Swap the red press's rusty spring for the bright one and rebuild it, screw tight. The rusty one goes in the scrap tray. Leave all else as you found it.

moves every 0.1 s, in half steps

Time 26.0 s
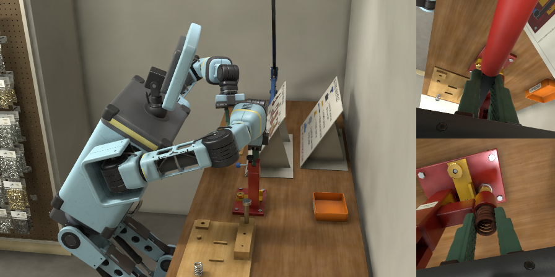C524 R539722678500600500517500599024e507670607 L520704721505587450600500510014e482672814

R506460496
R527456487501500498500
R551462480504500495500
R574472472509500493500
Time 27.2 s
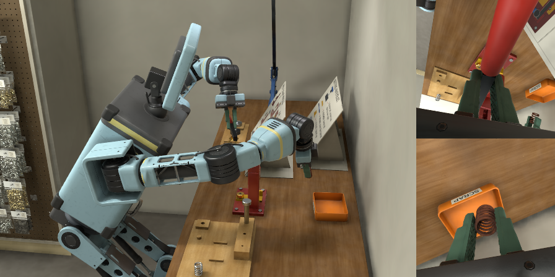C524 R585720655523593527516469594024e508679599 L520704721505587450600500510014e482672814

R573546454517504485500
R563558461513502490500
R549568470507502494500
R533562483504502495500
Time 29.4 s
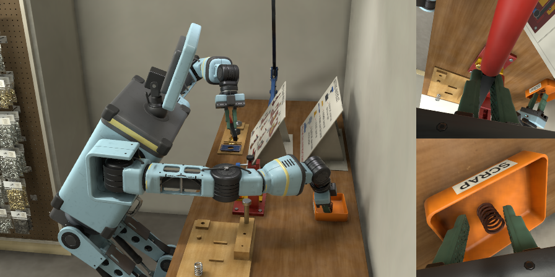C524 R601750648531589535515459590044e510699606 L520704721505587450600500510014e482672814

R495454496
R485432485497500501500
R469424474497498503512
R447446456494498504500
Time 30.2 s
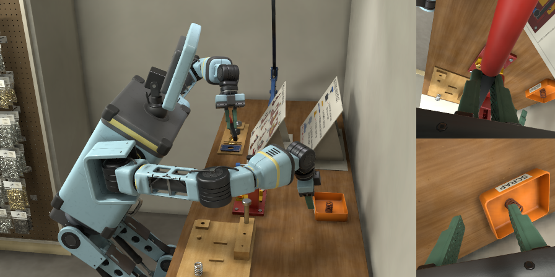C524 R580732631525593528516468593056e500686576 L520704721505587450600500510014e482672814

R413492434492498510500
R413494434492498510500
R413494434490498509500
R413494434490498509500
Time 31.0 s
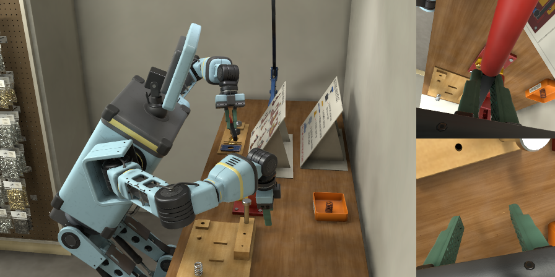C524 R542729603513598514517484597066e473682548 L520704721505587450600500510014e482672814

R408502439492498510500e426500459
R408504439492498510500
R408504439493500508500
R410504441493500508500
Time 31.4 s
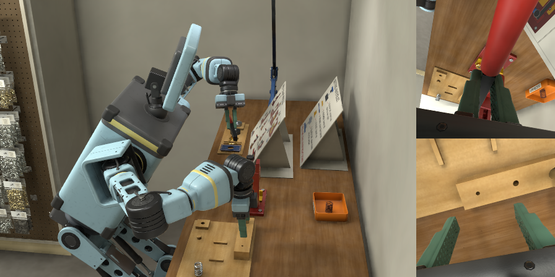C524 R524730591508599509517490598070e455684539 L520704721505587450600500510014e482673814

R410506441492500510500
R408506439493500508500
R408506439493498508500
R413516443493498508500
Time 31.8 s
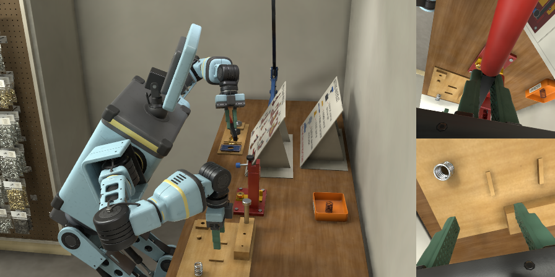C524 R502731576503600503517497599070e435689534 L520704721505587450600500510014e482673814

R419528445495500507500
R438534457
R459532473
R481518488497500501500
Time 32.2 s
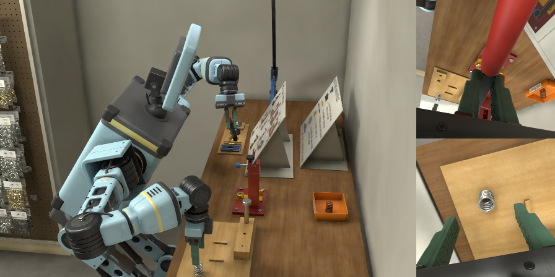C524 R488738567500600501517499599070e418694534 L520704721505587450600500510014e482673814

R495506496
hold
hold
R503514503500500500476
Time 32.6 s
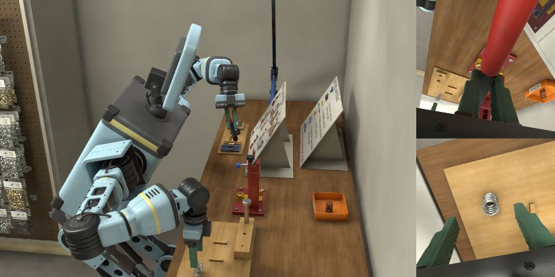C524 R487738566500600500517500599070e418694534 L520704721505587450600500510014e482673814

R505530509500500500472
R505540509
R503542503
R502538501
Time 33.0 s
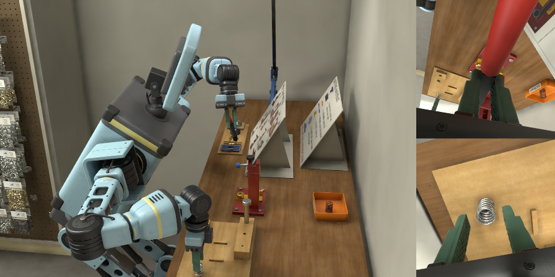C524 R488745567500600500517500599042e419695534 L520704721505587450600500510014e482673814

R500530500
R500518500
hold
hold
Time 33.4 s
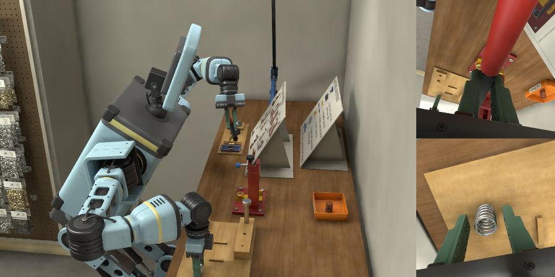C524 R488751567500600500517500599042e419695534 L520704721505587450600500510014e482673814

R500498500500500500460
R500500500500500500460
R500500500500500500460
R498500499500500500472
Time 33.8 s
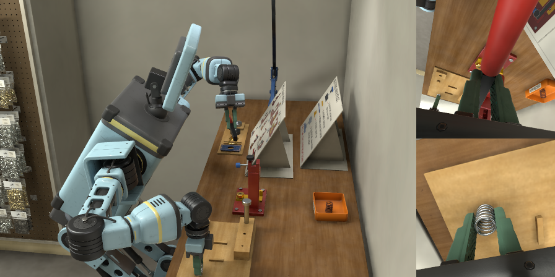C524 R488751567500600500517500599023e419695534 L520704721505587450600500510014e482673814

hold
R500500500
R500496500
R500478500
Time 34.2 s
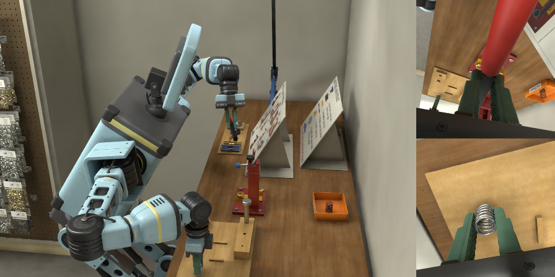C524 R488750567500600500517500599023e419695534 L520704721505587450600500510014e482673814

R502456501
R506432507
R513416516
R524418536e555474499
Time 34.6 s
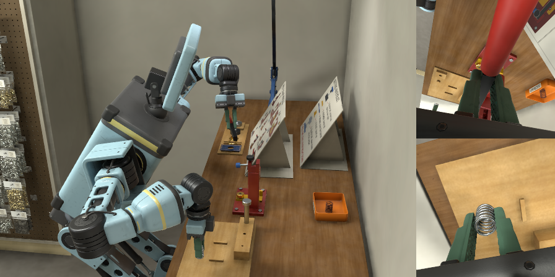C524 R490734570500600500517500599023e422693533 L520704721505587450600500510014e482673814

R538430555502500501500e575462501 Le497496501
R549444565
R554450570
R554452574
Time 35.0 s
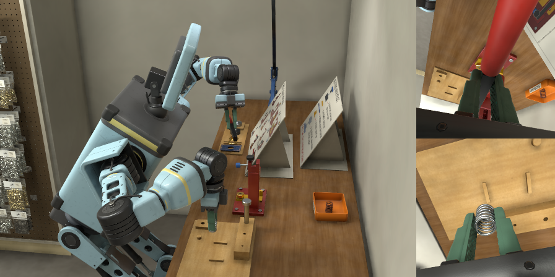C524 R501721585500600500517500599023e441684535 L520704721505587450600500510014e482672814

R554454574
R552456573e585454535
R551454575
R549454576
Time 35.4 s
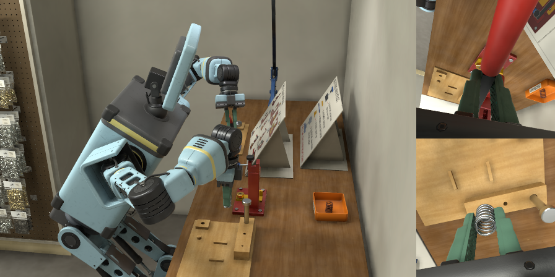C524 R511712599499600500517500599023e461674543 L520704721505587450600500510014e482672814

R545456579
R537460584e566458555
R526462589e560458559
R516464593e555462561
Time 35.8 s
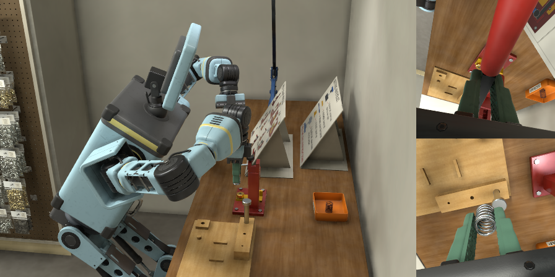C524 R520702621500600499517501599023e477665556 L520704721505587450600500510014e482672814

R511468595e551464566
R508470596e548466572
R511472595e543468574
R521476595e543472580
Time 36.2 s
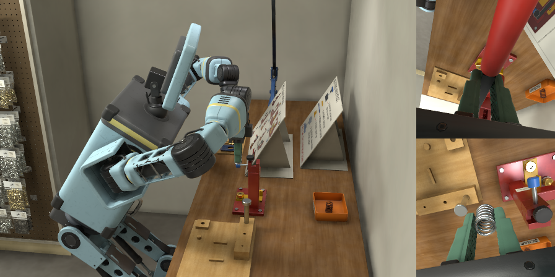C524 R522696642500600499517501599023e488657572 L520704721505587450600500510014e482672814

R534484592e543482585
R546492588e540490586
R555500583e537496589
R555512581e532506585
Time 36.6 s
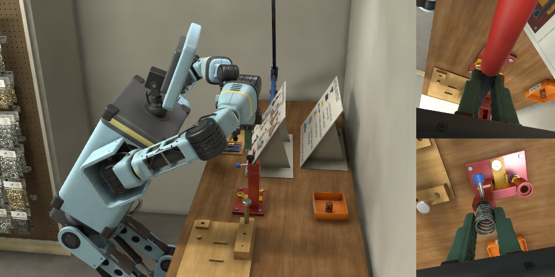C524 R532694661499600499517501599023e497654592 L520704721505587450600500510014e482672814

R550528579e529514581
R535550568
R520570556
R511574537
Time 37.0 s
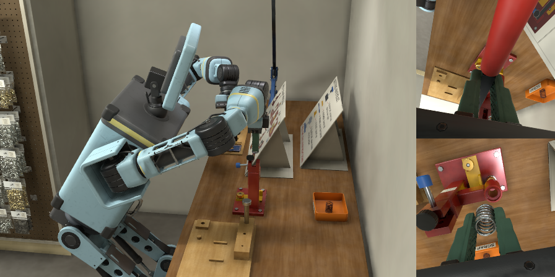C524 R539706676500600499517501599023e503660607 L520704721505587450600500510014e482672814

R505566519
R501556507
R499544502
R500524500
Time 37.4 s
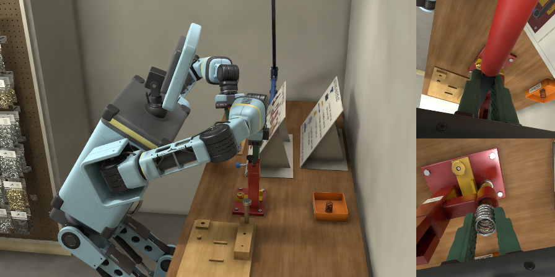C524 R539718677500600499517501599023e506666608 L520704721505587450600500510014e482672814

hold
hold
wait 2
R499510502
R498518504
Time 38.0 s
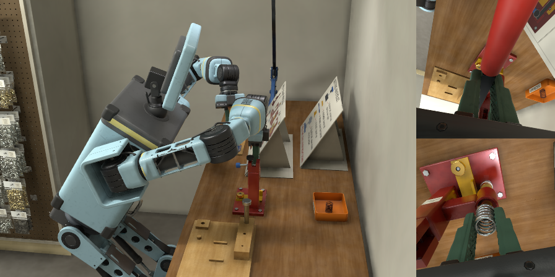C524 R539719678500600500517500599023e506667608 L520704721505587450600500510014e482672814

R499522502
R500518500
R500510500
hold
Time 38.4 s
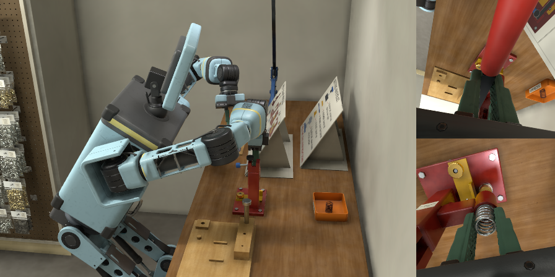C524 R539722678500600500517500599023e507668608 L520704721505587450600500510014e482672814

R500500500
hold
R500500500500500500519
hold
hold
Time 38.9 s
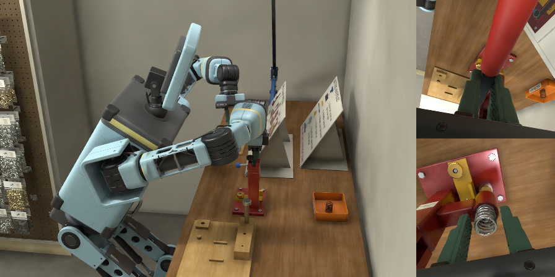C524 R539722678500600500517500599042e507668608 L520704721505587450600500510014e482672814

hold
R500496500
R501480498
R499458497e491474501
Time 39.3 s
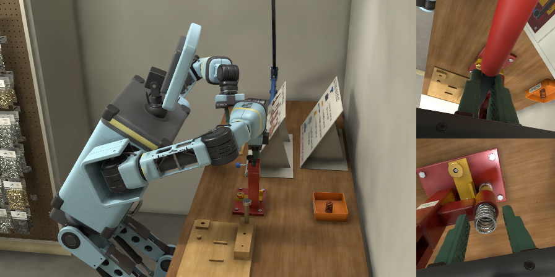C524 R539721678500600500517500599042e506668608 L520704721505587450600500510014e482672814

R497434490e486464497
R495418481500500500514e483462489
R493420460e481466473
R489428442e476468453
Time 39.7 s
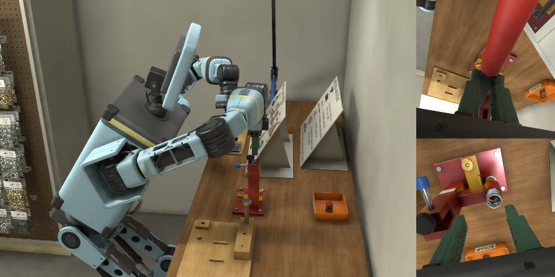C524 R538704673500600500517500599056e503660605 L520704721505587450600500510014e482672814

R485450425e475478436
R482472413e474490422
R480492407e470502414
R479506405500500500504e468510414
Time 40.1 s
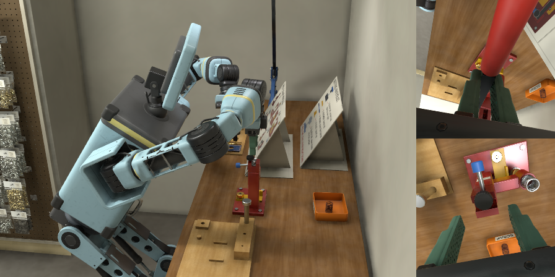C524 R535697655500600500517500599056e497657588 L520704721505587450600500510014e482672814

R478520407e466516415
R479530409
R479540414499500502500
R481548421
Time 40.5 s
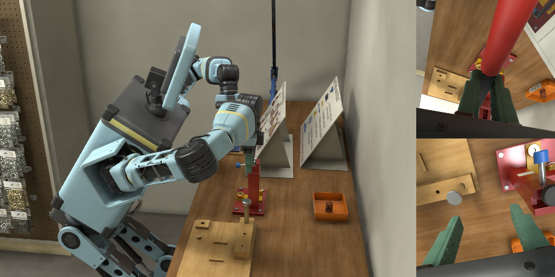C524 R530703634500600500517500599060e489662570 L520704721505587450600500510014e482672814

R483558430
R486564445e470534451
R490558466e482524471
R496544488
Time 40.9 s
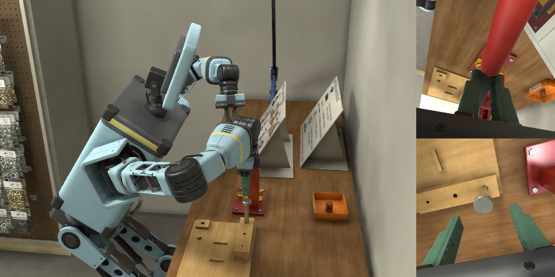C524 R527716622500600500517500599060e483670559 L520704721505587450600500510014e482672814

R501524498
R500506500
R500500500
hold
R500502500500500500486
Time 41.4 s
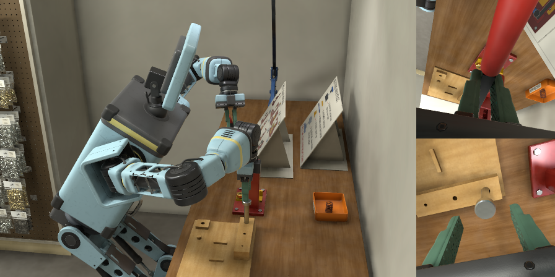C524 R527719622500600500517500599060e483671558 L520704721505587450600500510014e482672814

R500518500
R498534499500500500482
R499540497
R501534498
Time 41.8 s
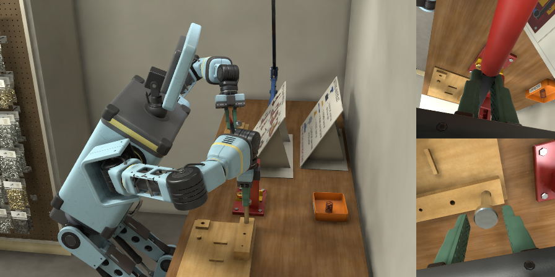C524 R527727622500600500517500599042e483674558 L520704721505587450600500510014e482672814

R500520500
R499506502
hold
R500500500500500500460
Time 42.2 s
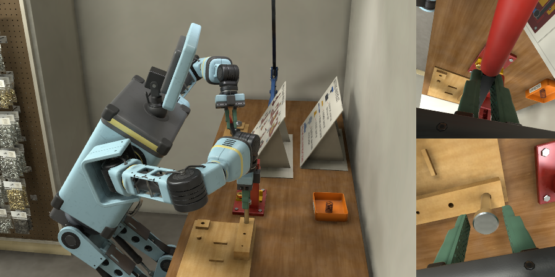C524 R527728622500600500517500599042e484676557 L520704721505587450600500510014e482672814

R500500500500500500460
R500500500500500500460
hold
R500496500
R500480500
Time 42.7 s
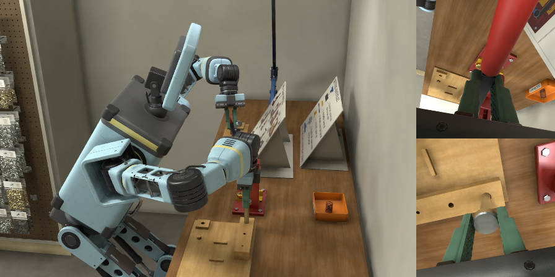C524 R527728622500600500517500599029e484676557 L520704721505587450600500510014e482672814

R500458500
R500440500e492468503
R500428500
R499414502
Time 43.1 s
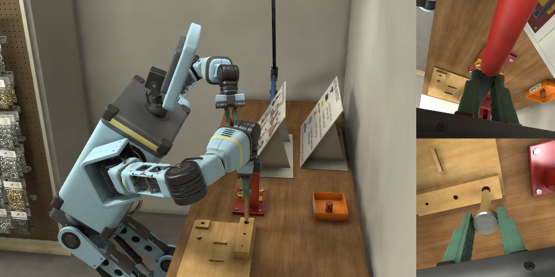C524 R527718622500600500517500599029e483670559 L520704721505587450600500510014e482672814

R498404504
R502400512e500452526
R505402524e506448537
R511410541e516450550
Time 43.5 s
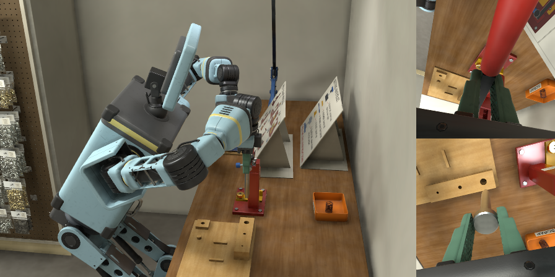C524 R528695624500600500517500599029e483660564 L520704721505587450600500510014e482672814

R514418555e523454561
R516426567e525456571
R517432574e525460577
R519444581e525464586
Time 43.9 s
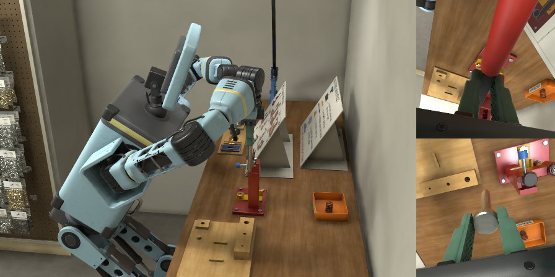C524 R531678639500600500517500599029e489650580 L520704721505587450600500510014e482672814

R520458588e524472590
R521474595e524480594
R521490595e522488593
R521508595e519498590
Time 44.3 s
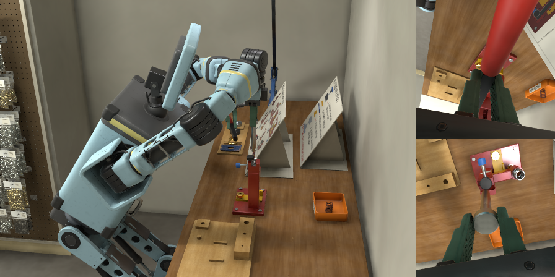C524 R536672659500600500517501599029e494645601 L520704721505587450600500510014e482672814

R519524590e519508581
R515544575e519518560
R511558557e518524535
R507556531e515522511
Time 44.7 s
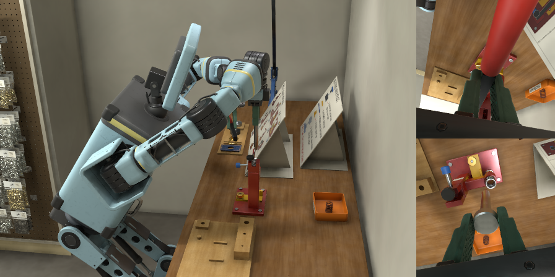C524 R539681676500600499517501599029e498649615 L520704721505587450600500510014e482672814

R502544512
R497524501
hold
hold
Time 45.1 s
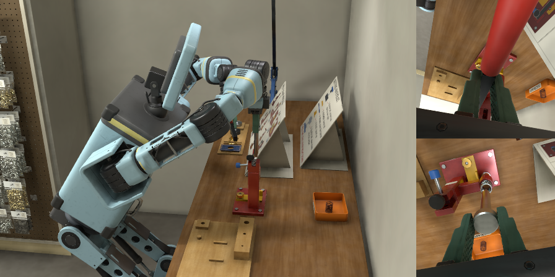C524 R539687678500600500517500599029e500651614 L520704721505587450600500510014e482672814

hold
hold
R500514500
R501530503
R502538501
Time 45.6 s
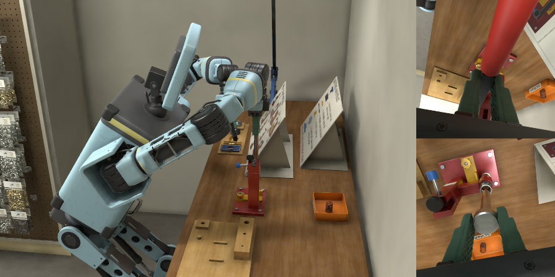C524 R539691678500600500517500599029e500653613 L520704721505587450600500510014e482672814

R501538498
R498540499
R498540499
R500540500
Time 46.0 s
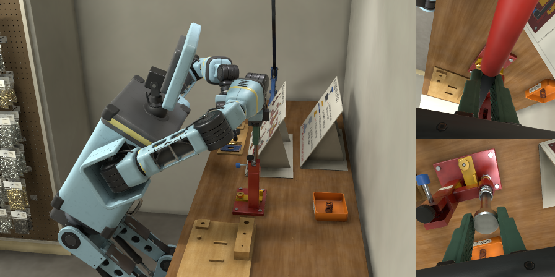C524 R539700678500600500517500599029e502657611 L520704721505587450600500510014e482672814

R498546499
R500552500e506518490
R501556498e507520492
R500550500e507520494
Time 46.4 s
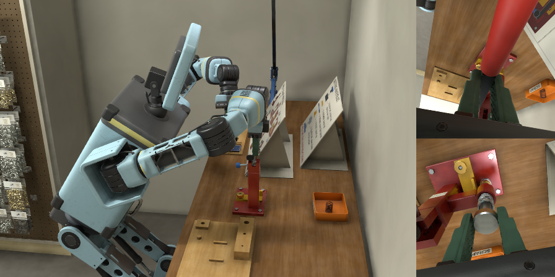C524 R539711678500600500517500599029e504662609 L520704721505587450600500510014e482672814

R500542500e508520497
R500522500e503510497
R501506498e501502498
Re498496499
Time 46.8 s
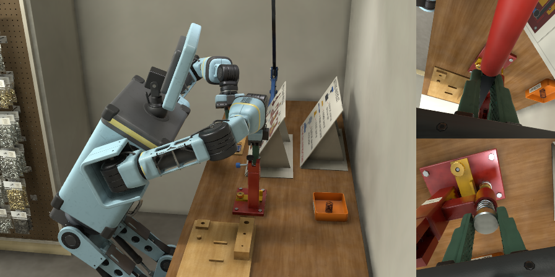C524 R539717678500600500517500599029e505664608 L520704721505587450600500510014e482672814

hold
hold
R501500498500500500515
hold
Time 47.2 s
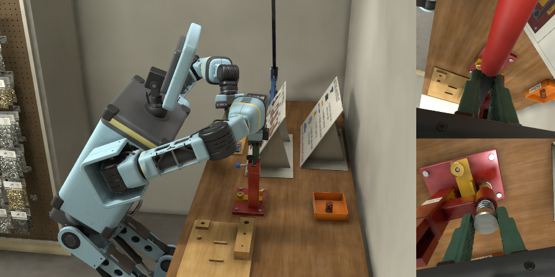C524 R539717678500600500517500599029e505664608 L520704721505587450600500510014e482672814

hold
hold
R497496501
R497482501
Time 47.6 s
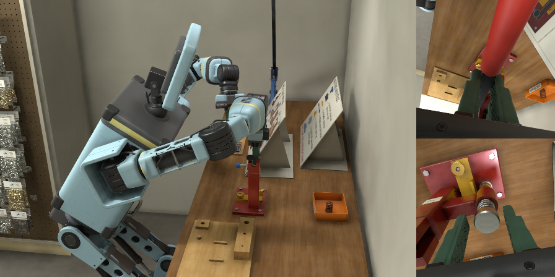C524 R539717678500600500517500599044e505664608 L520704721505587450600500510014e482672814

R498466499
R493444497
R484430491 L501498498
R466434477 L509500482
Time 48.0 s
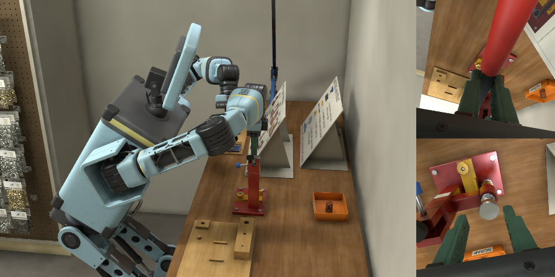C524 R537706677500600500517500599044e503659608 L521704721505587450600500510014e482672814

R451452462500500500530 L521506463
R448474446 L535510441e550460458
R456494439 L544512423e565456442
R470502447 L549514416
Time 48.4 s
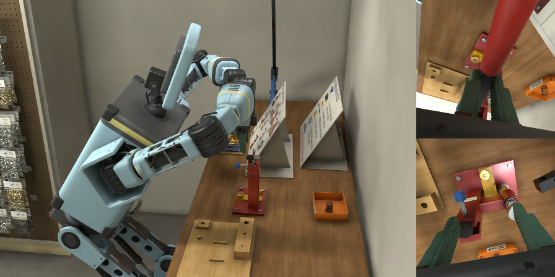C524 R527699666500600500517500599074e498655595 L528706709505587451600500510014e493663805

R480504464e485496463 L548514416
R490502483 L533514425
L518512436
L507506451
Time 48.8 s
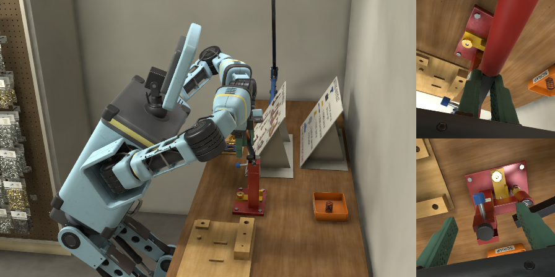C524 R524699661500600500517500599074e496654590 L535709692505587451600500510014e505656790

L499502465
L497498481
hold
hold
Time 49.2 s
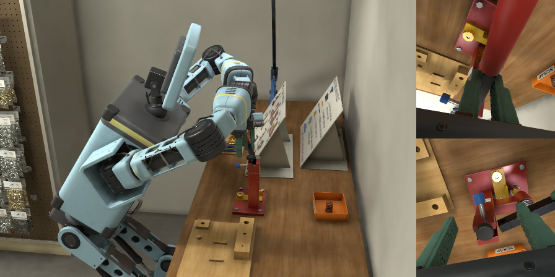C524 R524699661500600500517500599074e496654590 L535710687505587450600500510014e507654786

hold
L501498498
R498500499 L502500494
L503500493
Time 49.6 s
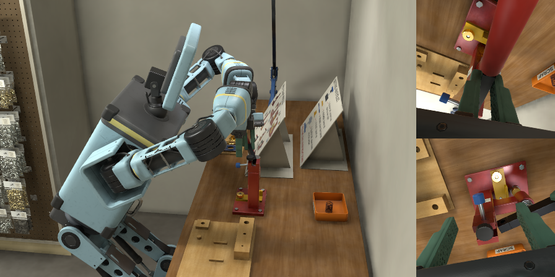C524 R524699661500600500517500599074e496654590 L536710686505587450600500510014e507654786

L500498494
R500500500 L496498494
L493498497
L496498500500502500500
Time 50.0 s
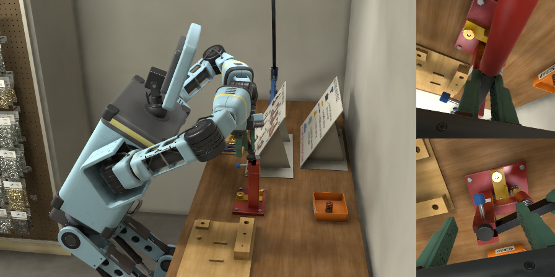C524 R524700661500600500517500599074e496654590 L535710685505587450599500510014e507653785

L502498501500508500500
L505498498500512500500
L507498499500514500500
L508498497497514501500
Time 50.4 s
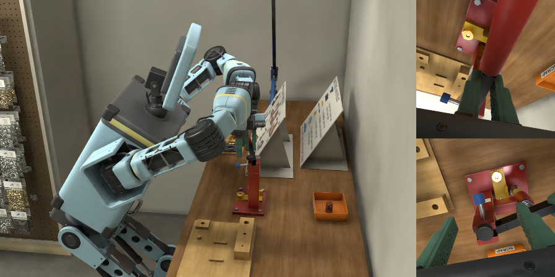C524 R524700661500600500517500599074e496654590 L537710685502587451600500503014e509655784

L506500496497512501500
L506498496500512500500
L506498496500512500500
L506498496500512500500
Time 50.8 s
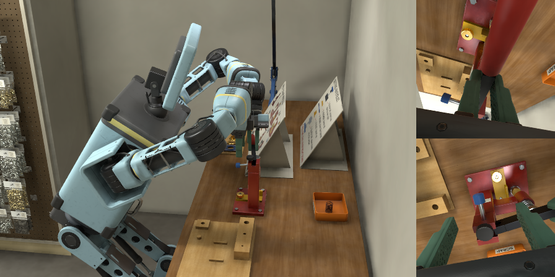C524 R524700661500600500517500599074e496654590 L539710684497587450600500495014e511657783

L508500497498512499500
L508498497498510499500
L507498494500510500500
L507498492500510500500
